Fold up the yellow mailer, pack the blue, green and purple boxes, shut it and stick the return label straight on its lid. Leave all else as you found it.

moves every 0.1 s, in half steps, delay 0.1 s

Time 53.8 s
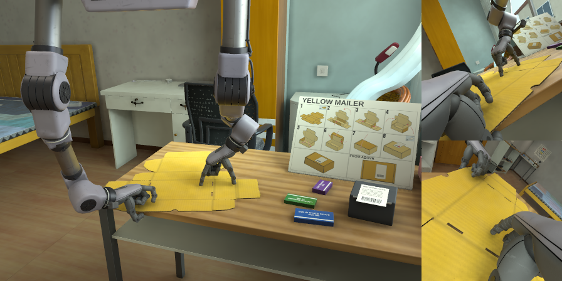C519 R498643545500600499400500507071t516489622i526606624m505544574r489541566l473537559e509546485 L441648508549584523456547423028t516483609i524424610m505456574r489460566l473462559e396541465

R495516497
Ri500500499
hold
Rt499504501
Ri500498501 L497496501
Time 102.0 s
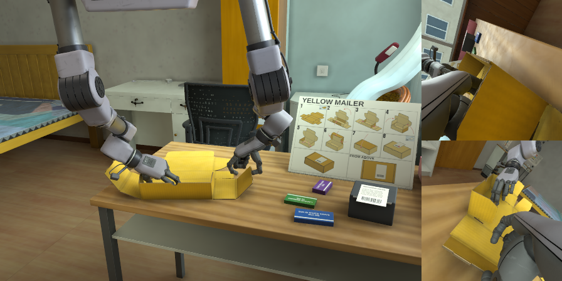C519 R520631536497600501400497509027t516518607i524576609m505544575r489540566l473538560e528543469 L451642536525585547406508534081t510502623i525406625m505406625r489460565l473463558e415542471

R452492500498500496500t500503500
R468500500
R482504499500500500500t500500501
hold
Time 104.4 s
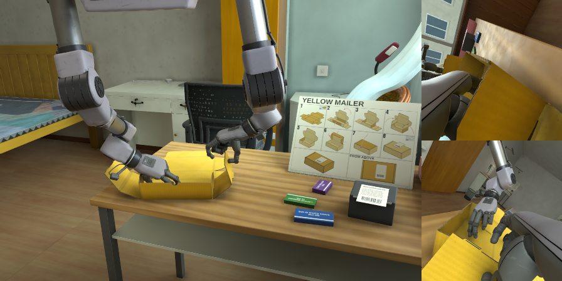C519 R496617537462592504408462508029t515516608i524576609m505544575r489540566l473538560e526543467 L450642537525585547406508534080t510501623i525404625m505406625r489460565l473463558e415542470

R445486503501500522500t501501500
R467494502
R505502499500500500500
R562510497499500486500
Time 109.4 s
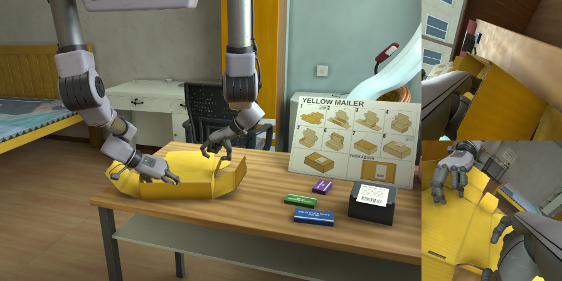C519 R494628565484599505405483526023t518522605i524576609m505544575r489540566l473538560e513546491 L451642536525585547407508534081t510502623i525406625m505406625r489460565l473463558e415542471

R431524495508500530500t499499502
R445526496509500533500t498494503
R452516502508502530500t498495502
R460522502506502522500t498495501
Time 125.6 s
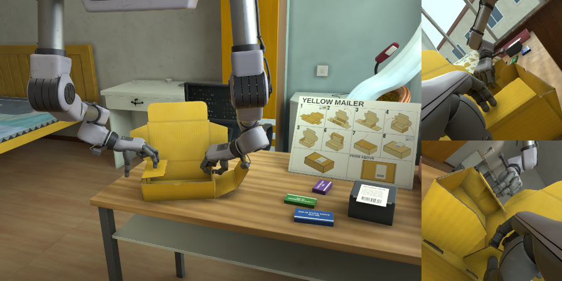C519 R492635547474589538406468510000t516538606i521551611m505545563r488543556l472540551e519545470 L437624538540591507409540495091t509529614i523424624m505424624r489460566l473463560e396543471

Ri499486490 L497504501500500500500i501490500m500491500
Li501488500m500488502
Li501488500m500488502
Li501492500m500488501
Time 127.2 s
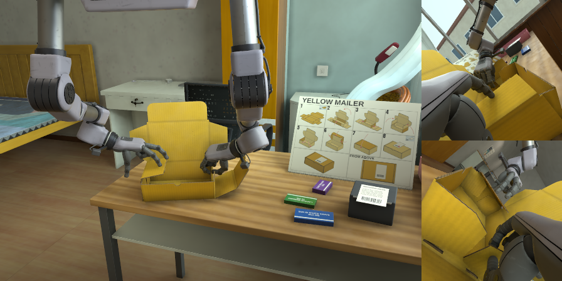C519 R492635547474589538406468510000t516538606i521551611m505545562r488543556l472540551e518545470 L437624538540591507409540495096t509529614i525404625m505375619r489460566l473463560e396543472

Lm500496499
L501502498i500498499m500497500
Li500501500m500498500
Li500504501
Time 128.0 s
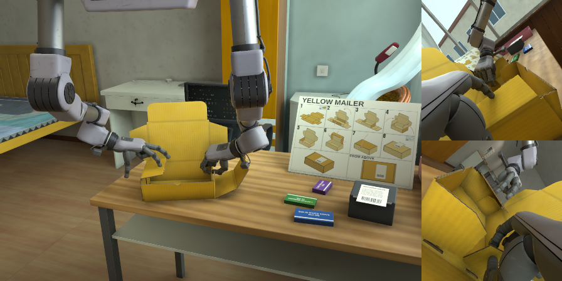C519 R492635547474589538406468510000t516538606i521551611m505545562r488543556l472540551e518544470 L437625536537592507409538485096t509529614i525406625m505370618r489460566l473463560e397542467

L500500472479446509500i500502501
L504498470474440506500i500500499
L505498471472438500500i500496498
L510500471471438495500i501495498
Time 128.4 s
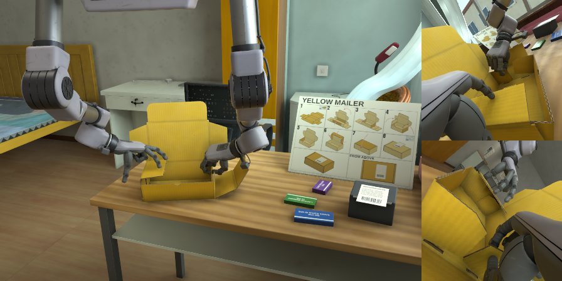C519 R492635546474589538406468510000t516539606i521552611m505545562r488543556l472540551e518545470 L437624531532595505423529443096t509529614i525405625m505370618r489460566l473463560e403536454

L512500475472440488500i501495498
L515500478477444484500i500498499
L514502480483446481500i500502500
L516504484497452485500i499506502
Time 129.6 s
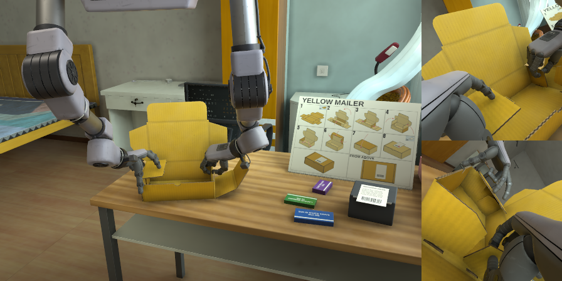C519 R492635546474589538406468510000t516539606i521552611m505545562r488543556l472540551e518545470 L443625525538589524478534409096t509529614i525406625m505370618r489460566l473463560e411528441

Lt501491505i501495498
Lt502482508i500496498
Li500499499
Lt501490504i500502501
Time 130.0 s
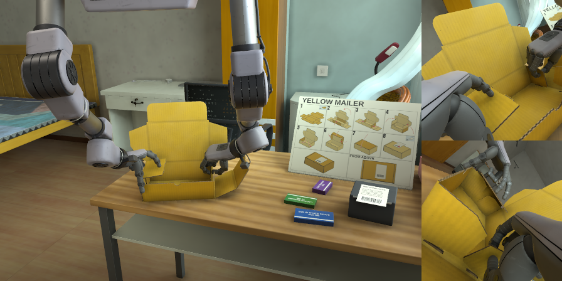C519 R492635546474589538406468510000t516539606i521552611m505545562r488543556l472540551e518545470 L443625524538589523477534409096t510516621i525401623m505370618r489460566l473463560e411528441

Lt500498501i499505503
Lt500499500
Lt500498501i499505502
Lt501496501i499506501
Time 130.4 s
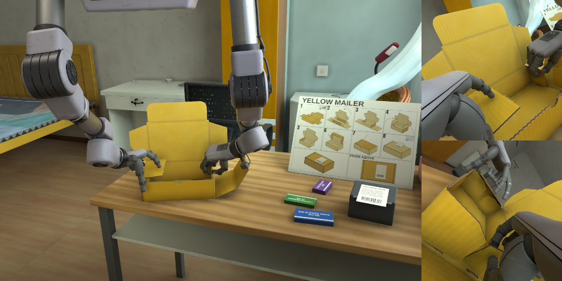C519 R492635546474589538406468510000t516539606i521552611m505545562r488543556l472540551e518545470 L443625525538589523477534409096t510514622i525404625m505370618r489460566l473463560e411528441

hold
Li500499499
Li501495498
hold
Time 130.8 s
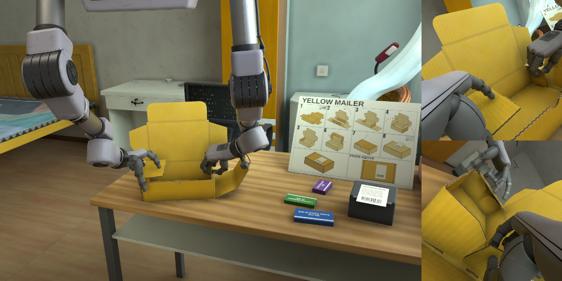C519 R492635546474589538406468510000t516539606i521552611m505545563r488543556l472540551e518545470 L443625525538589524477534409096t511510623i525404625m505370618r489460566l473463560e411528441

Li500496498
Li500499499
Rt504515490i499487491 Li500502500
Li499505502
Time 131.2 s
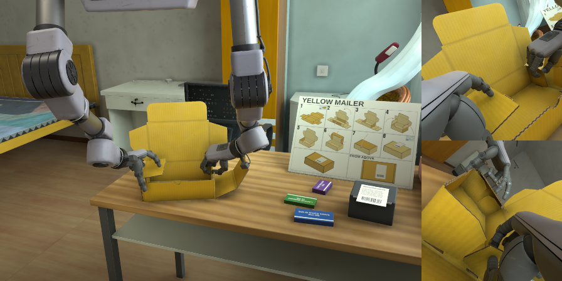C519 R492635546474589538406468510000t516539606i521552611m505545562r488543556l472540551e518545470 L443625525538589523477534409096t511510623i525402623m505370618r489460566l473463560e411528441

L500504500
L500510500501500503500t500497500i499505502
L500516500502498504500t501494501i499505502
L499520502505498503500t501493501i499506502
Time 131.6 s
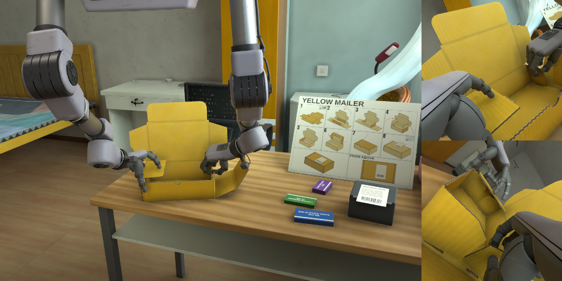C519 R492635546474589538406469510000t516539606i521552611m505545563r488543556l472540551e518545470 L443627525537590525478534409096t512508623i525404625m505370618r489460566l473463560e410529442

L497522501505500503500t501493501
L497520501504502505500t501493500i500502499
L497516501502502504500t500494500i501495498
Lt499496500
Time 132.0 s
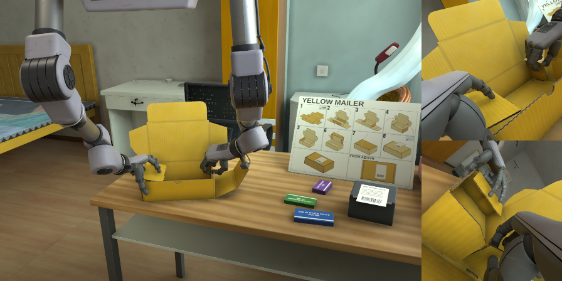C519 R492635546474589538406469510000t516539606i521552611m505545563r488543556l472540551e518544470 L443630525535590527476537410096t514502623i525405625m505370618r489459564l473463560e407531445

L500508500500500500500i500499500
Li500504500
L500504500i499507500
Li499508501
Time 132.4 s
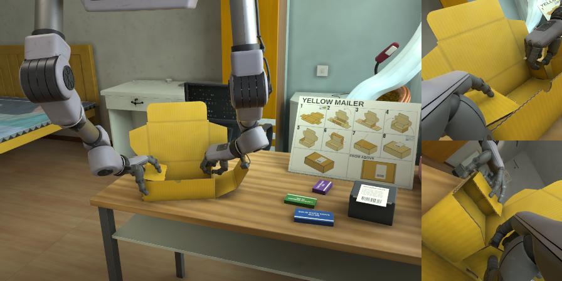C519 R492635546474589538406468510000t516539606i521552611m505545563r488543556l472540551e518545470 L443631525534590528476537410096t513502623i525404624m505370618r489460565l473463560e407531445

L499504502500502500500i499508501
L498504508500504500500i499507502
L495506516500508500500i500504501
L493506524498512499500
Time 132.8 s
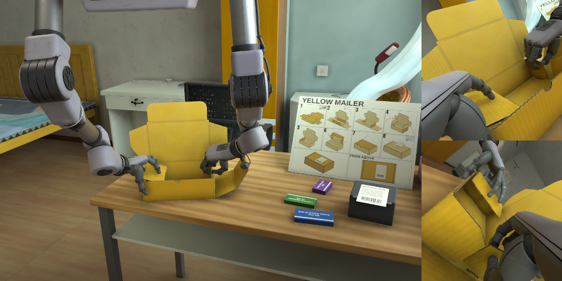C519 R492635546474589538406468510000t516539606i521552611m505545562r488543556l472540551e518545470 L442631526535590527474537411096t514502623i525408625m505370618r489460565l473463560e407532446

L493506524498514499500i500496499
L493506524498512499500i501493498
L494506518498510499500i501492498
L498506511i501493498
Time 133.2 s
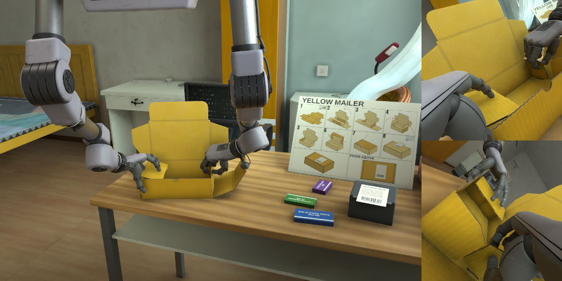C519 R492635546474589538406468510000t516539605i521552611m505545562r488543556l472540551e519545470 L441631530537590524467537413096t514502623i525401624m505370618r489460565l473463560e405534449

Li500497500
Li500503501
Li499507502
Lt499508500i499510502r500500501
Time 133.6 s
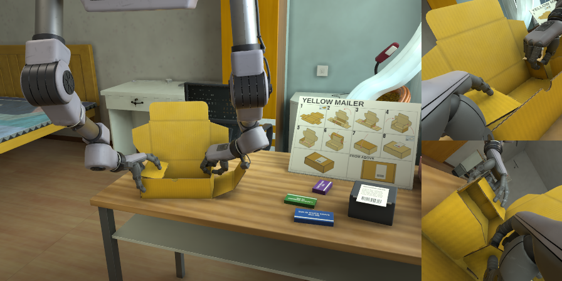C519 R492635546474589538406468510000t516539605i521552611m505545562r488543556l472540551e519545470 L440631531537590524466537413096t514502623i525400624m505370618r489460565l473463560e405534449

Lt498514498i499511502
L501506503t498517495i499512501
Lt498515494i499511501r500500501
Lt499511495i499507501
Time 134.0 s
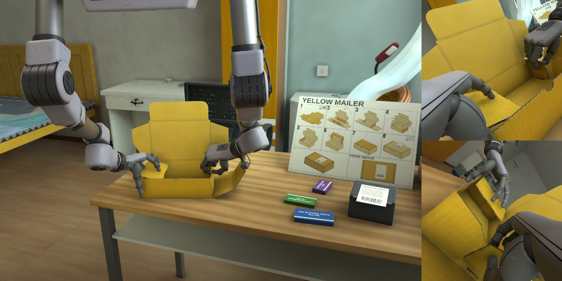C519 R492635546474589538406468510000t516539605i521552611m505545562r488543556l472540551e519545470 L440631531537590524466537414096t512521619i524410625m505370618r489460564l473463560e405534450

Lt499507496i500501500
Li501494500
Li501489498
Lt500502499i501488498
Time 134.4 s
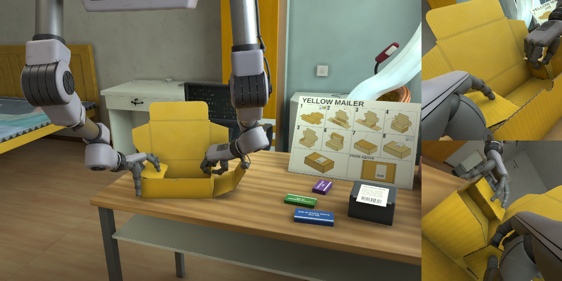C519 R492635546474589538406468510000t516539605i521552611m505545562r488543556l472540551e519545470 L440631531537590524466537414096t511528615i525405625m505370618r489460565l473463560e405534450

Li501490498
Li500497499
Li500504500
Li499507501
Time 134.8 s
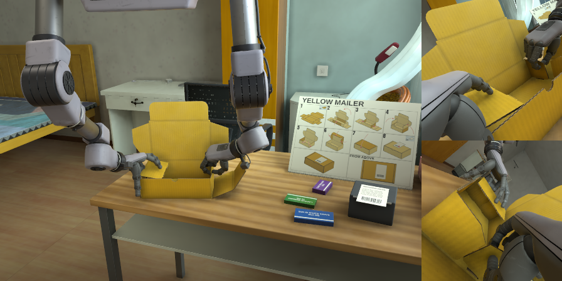C519 R492635546474589538406468510000t516539605i521552611m505545562r488543556l472540551e519545470 L440631531537590524466537414096t511530614i526397623m505370618r489460565l473463560e405534450

L500506500497504501500
L496506502499514502500t500499500i500504501
L490504506501528503500i500502501
L483502513503544506500t500500501i500501500
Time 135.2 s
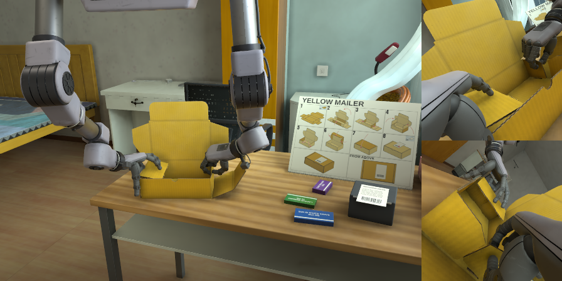C519 R492635546474589538406468510000t516539605i521552611m505545562r488543556l472540551e519545470 L440631532538590521457538418096t511529614i526399623m505370618r489460565l473463560e403535452

L480502519504552509500t500501500
L482500524506556510500i500503501
L483500525507558511500t500502499
L483500525508560509500t500500499
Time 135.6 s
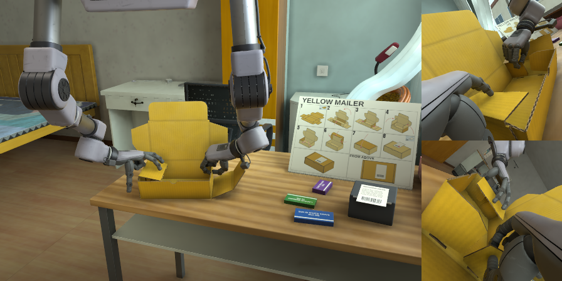C519 R492635546474589538406468510000t516539605i521552611m505545562r488543556l472540551e519545470 L436631536538592511427537443096t511528616i525400624m505370618r489460565l473463560e397540462

L486500524508558507500t500499500
L490500525508558507500t500500499
L495500525507556504500t500502499
L497498526503554502500
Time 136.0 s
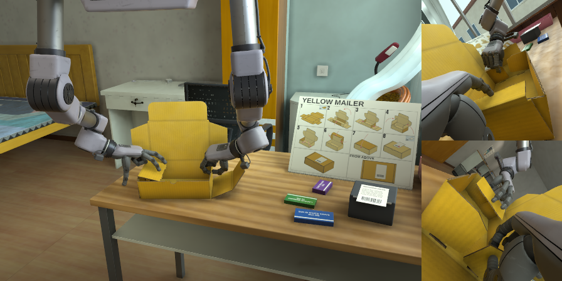C519 R492635546474589538406468510000t516539605i521552611m505545562r488543556l472540551e518545470 L434631541537593501409537480096t511528614i525400624m505370618r489460565l473463560e395544477

L498500520502544501500t500503499
L500500512502526501500t500501500
Lt500499500
Lt500499500
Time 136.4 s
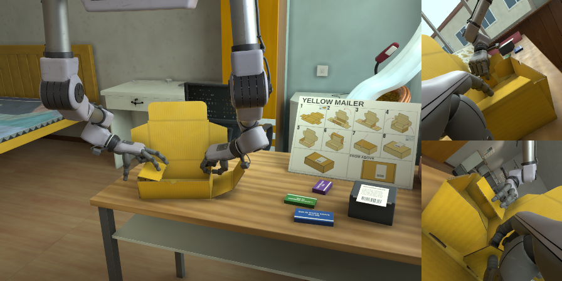C519 R492635546474589538406468510000t516539605i521552611m505545562r488543556l472540551e518544470 L434631543536593495407536500096t511529615i525400624m505370618r489460565l473463560e397546486

hold
Lt500498502i500503502m500511505
Lt501489506m500512505
Lt502484508i500501501m500512505
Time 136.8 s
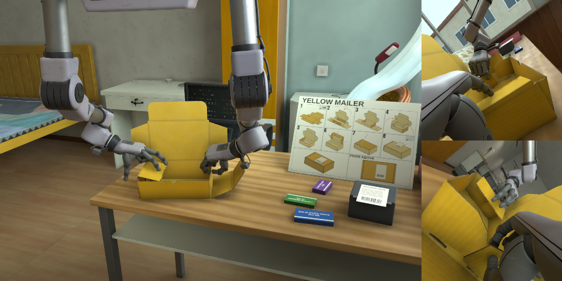C519 R492635546474589538406468510000t516539605i521552611m505545562r488543556l472540551e518545470 L434631543536593495407536499096t511525617i525400625m505378622r489460565l473463560e397546486

Lt502483506m500512504
Lt503477506m500512503
Lt503475506i500504501m500513503
Lt502486504i500505501m500512502
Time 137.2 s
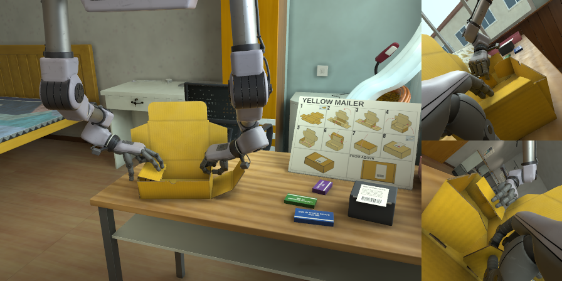C519 R492635546474589538406468510000t516539605i521552611m505545562r488543556l472540551e518545470 L434631543536593495407536499087t514499626i525400625m505393627r489460565l473463560e397546486

Lt501494502m500510501
Lt501493500m500509500
Lt501489500m500511500
Lt502488499m500512500
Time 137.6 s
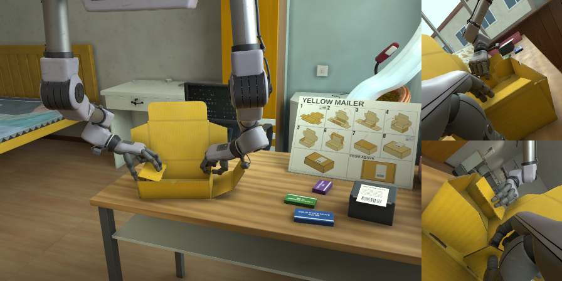C519 R492635546474589538406468510000t516539605i521552611m505545562r488543556l472540551e518545470 L434631543537593495407537499070t516486628i525403626m505400627r489460565l473463560e397546486

Lt501489499i500503500m500512500
Lt501491499m500512500
Lt501492498i500503500m500512500
L496502500t501494498
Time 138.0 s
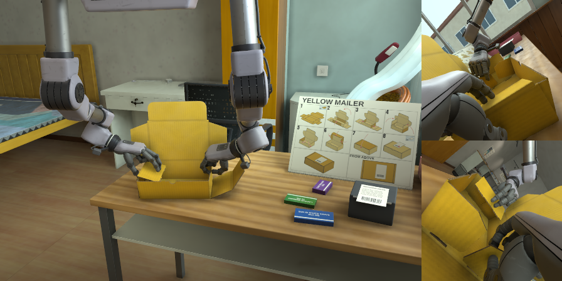C519 R492635546474589538406468510000t516539605i521552611m505545562r488543556l472540551e518544470 L434631543537593495407537500053t518473626i525406626m505405627r489460565l473463560e397546486

Lt501495498i500502500m500511499
Lt501495498i500503500
Lt501494498
Lt501492498m500510500
L497504498500500504500t502490498i500503500
L499506495503504515500
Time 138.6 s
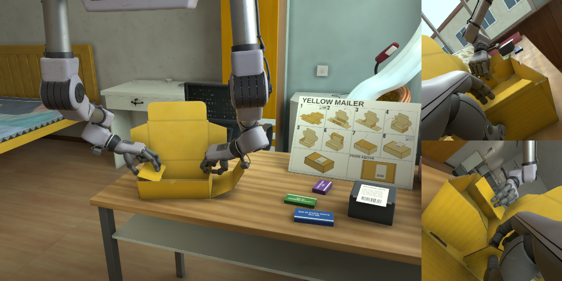C519 R492635546474589538406468510000t516539605i521552611m505545562r488543556l472540551e518544470 L434631543537593495407537500050t518471624i525407626m505405627r489460565l473463560e397546486

L503508490507504525500
L505512487510502531500
L505518484509500533500m500508500
L506524482508500535500m500508501
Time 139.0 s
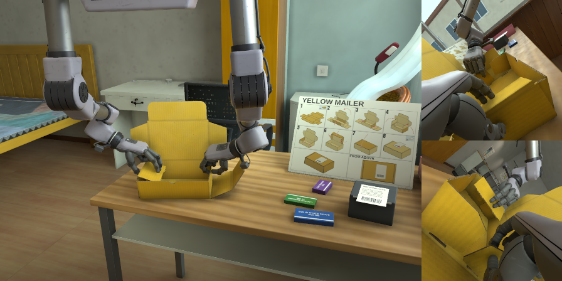C519 R492635546474589538406468510000t517539605i521552611m505545562r488543556l472540551e518544470 L435630543523597501403523503049t519469624i525406625m505404625r489460565l473463560e404545479

L504528481507500536500
L504532481504500537500i500503501
L501536482500500532500
hold
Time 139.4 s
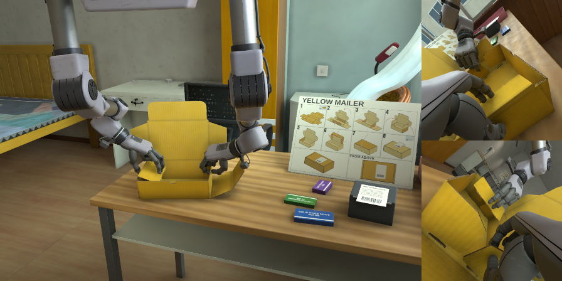C519 R492635547474589538406468510000t517539605i521552611m505545562r488543556l472540551e518544470 L435630543509599506400509503054t519471625i525403624m505401624r489460565l473463560e412544475

L496538484497500521500m500507502
hold
hold
R499502497t502510494i499491495 L497532489498500511500
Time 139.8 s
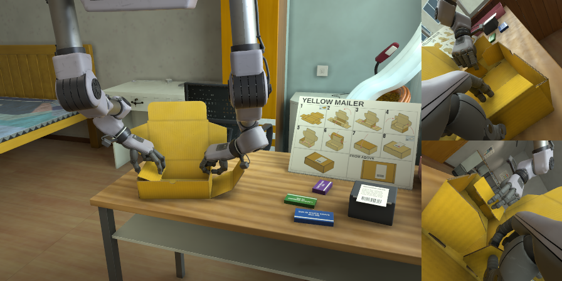C519 R491635547474589538406468510000t517539605i521552611m505545562r488543556l472540551e518544469 L435630543507600506400507503054t519471625i525402624m505401623r489460565l473463560e412544475

R495502497t501502499i500498499 L498526496500500504500
Rt500499500i500501500 L498522496
R499500497 L499518497
R504498498t500499500
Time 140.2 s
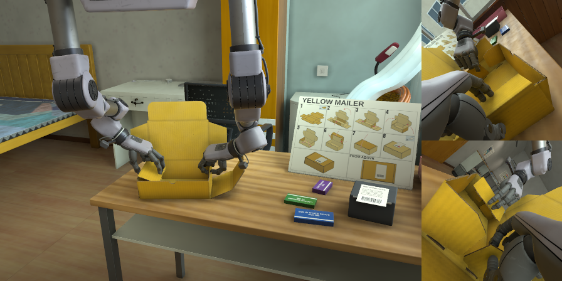C519 R491635546474589538406468510000t516538605i521553612m505545562r488543556l472540551e518545469 L435630543511599506401510504054t519470625i525402624m505400624r489460565l473463560e410544476

R503492499t500499500i500501500
R503476499t500496500i500504500
R501458498t500492502i501509499m500499504r500498504l500499503
R504440493t499489503i501511499m500499506r500499505l500499504
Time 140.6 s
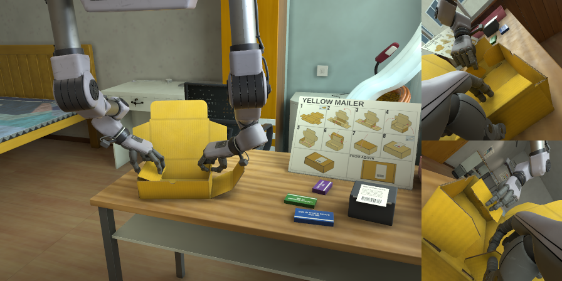C519 R491630546474589538406468510002t516534605i522558611m505545563r488542556l472540552e518544466 L435630543510599506401510504054t519470625i525402624m505400624r489460565l473463560e410544476

R506426485i501508499m500500506r500499505l500499505
R513422473m500500506r500499506l500499504
R516426468t500500501i500501499m500500505l500499504
R513454477m500499504r500499504
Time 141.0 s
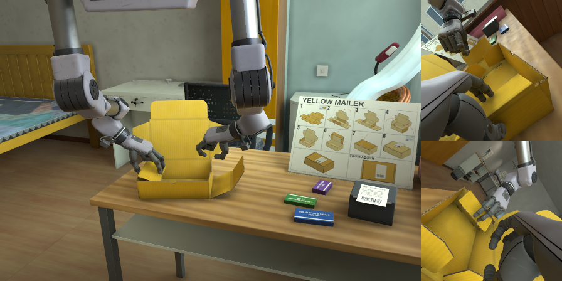C519 R493614542475589538406469510014t515526608i523566610m505544572r489541564l473538558e520540454 L435630543510599506401510504054t519470625i525402624m505400624r489460565l473463560e410544476

R505482491
hold
Rm500500501
Rt502491508i500494502m500496501r500495498l501496499
R503500499t504496508m500500505 L500520496499498509500
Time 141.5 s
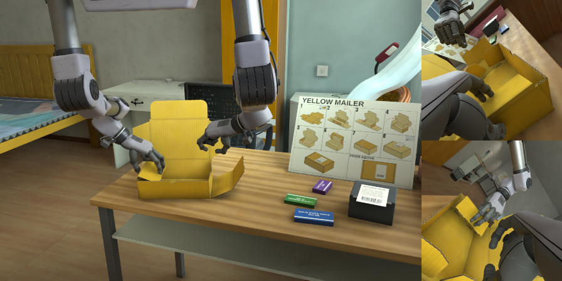C519 R493612541474589538406468510013t516525611i522564610m505542574r489539566l473537559e520539452 L435630543510599506401510504054t519470625i525402624m505401624r489460565l473463560e410544476

Rt504490507i500503503m500502508r500496499l501497500
Rt503483505i500504503m500503508r500497502l501498502
Rt502481504i501511504m500503508
Rt501483503i501511503m500504508r500498502
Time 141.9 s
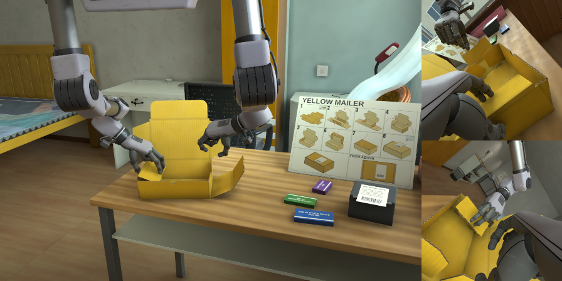C519 R493612541474589538406468510034t520507620i523567615m505544584r489534566l474533560e521539452 L435630543510599506401510503053t519470625i525402624m505401624r489460565l473463560e410544476

Rt499484501i501512503m500505508
Rt498485500i501512502m500505508
Rt498485498i501512501m500506507
Rt499486497i501510501m500506507
